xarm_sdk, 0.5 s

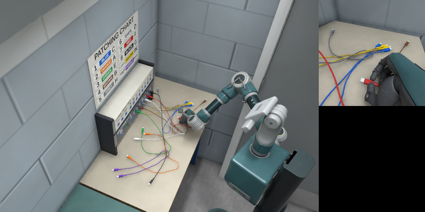R 584 -191 1, 53 12 -84, 34 -93 9, 0, tips 17 35 107, 19 56 109, 6 45 63, -10 43 56, -22 42 51. Base. Camera -102 791 1345, 46 -52 -72, -72 -69 4
arm.set_servo_cartesian([583.9, -191.2, 1.0, 174.2, -32.5, 23.4])
arm.set_gripper_position(2)
arm.move_thumb(17.3, 35.0, 106.6)
arm.move_index(18.5, 55.6, 108.6)
arm.move_middle(6.5, 45.0, 62.9)
arm.move_ring(-10.2, 42.9, 55.8)
arm.move_little(-22.1, 42.3, 50.8)
base.move(0.0, 0.0, 0.0)

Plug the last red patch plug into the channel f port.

arm.set_servo_cartesian([584.1, -191.2, 0.8, 174.2, -32.5, 23.4])
arm.set_gripper_position(54)
arm.move_thumb(17.3, 31.8, 106.4)
arm.move_index(18.0, 60.6, 108.7)
arm.move_middle(6.5, 44.4, 64.5)
arm.move_ring(-10.3, 42.5, 56.6)
arm.move_little(-21.4, 41.5, 51.4)
